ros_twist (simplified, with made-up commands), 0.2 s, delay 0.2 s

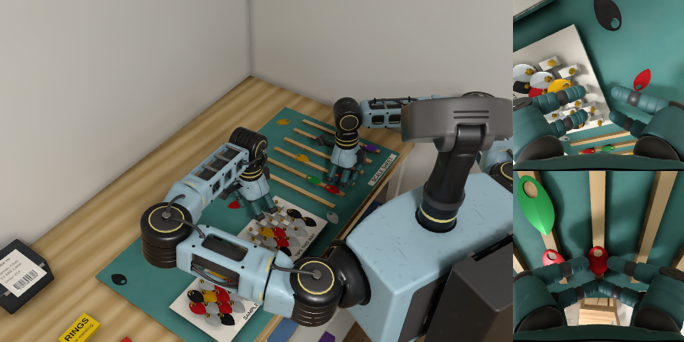R 454 -142 10, -9 -4 -100, 42 -91 0, 19, tips 19 -18 109, 19 17 109, -19 7 110, -19 -7 109. L 453 145 52, 0 -4 -100, 100 8 -1, 28, tips 18 22 109, 19 -22 109, -19 -22 109, -19 22 109. Base. Camera -327 545 1023, 64 -34 -69, -48 -88 -2

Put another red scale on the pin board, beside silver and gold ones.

right_twist: {linear: {x: -0.004, y: 0.013, z: 0.049}, angular: {x: 0.00, y: 0.00, z: 0.00}}
right_gripper: {position: 0.000}
right_thumb: {thumb_x: 0.000, thumb_y: 0.000, thumb_z: 0.000}
right_index: {index_x: 0.000, index_y: 0.000, index_z: 0.000}
right_middle: {middle_x: 0.000, middle_y: -0.006, middle_z: -0.002}
right_ring: {ring_x: 0.000, ring_y: 0.005, ring_z: -0.002}
left_twist: {linear: {x: 0.074, y: 0.170, z: 0.003}, angular: {x: 0.00, y: -0.02, z: 1.62}}
left_gripper: {position: 0.028}
left_thumb: {thumb_x: 0.000, thumb_y: 0.000, thumb_z: 0.000}
left_index: {index_x: 0.000, index_y: 0.000, index_z: 0.000}
left_middle: {middle_x: 0.000, middle_y: 0.000, middle_z: 0.000}
left_ring: {ring_x: 0.000, ring_y: 0.000, ring_z: 0.000}
cmd_vel: {linear: {x: 0.000, y: 0.000}, angular: {z: 0.00}}
